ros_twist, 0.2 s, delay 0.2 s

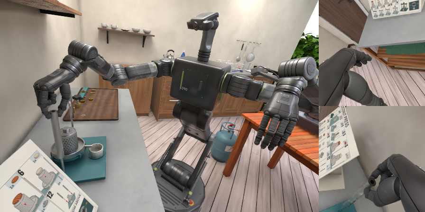R 718 -155 280, 20 14 -97, 97 11 22, 5, tips 16 32 123, 16 62 125, 7 44 66, -10 41 58, -20 38 54. L 345 367 294, 0 0 -100, -100 1 0, 96, tips 15 12 123, 21 -106 124, 4 -106 125, -13 -107 122, -28 -104 102. Base. Camera 876 318 535, -76 -49 -42, -59 80 13

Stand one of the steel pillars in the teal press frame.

right_twist: {linear: {x: -0.002, y: -0.002, z: -0.144}, angular: {x: 0.17, y: 0.16, z: 0.03}}
right_gripper: {position: 0.000}
right_thumb: {thumb_x: 0.000, thumb_y: 0.000, thumb_z: 0.000}
right_index: {index_x: 0.000, index_y: 0.000, index_z: 0.000}
right_middle: {middle_x: 0.000, middle_y: 0.000, middle_z: 0.000}
right_ring: {ring_x: 0.000, ring_y: 0.000, ring_z: 0.000}
right_little: {little_x: 0.000, little_y: 0.000, little_z: 0.000}
left_twist: {linear: {x: 0.000, y: 0.000, z: 0.000}, angular: {x: 0.00, y: 0.00, z: 0.00}}
left_gripper: {position: 0.096}
left_thumb: {thumb_x: 0.000, thumb_y: 0.000, thumb_z: 0.000}
left_index: {index_x: 0.000, index_y: 0.000, index_z: 0.000}
left_middle: {middle_x: 0.000, middle_y: 0.000, middle_z: 0.000}
left_ring: {ring_x: 0.000, ring_y: 0.000, ring_z: 0.000}
left_little: {little_x: 0.000, little_y: 0.000, little_z: 0.000}
cmd_vel: {linear: {x: 0.000, y: 0.000}, angular: {z: 0.00}}
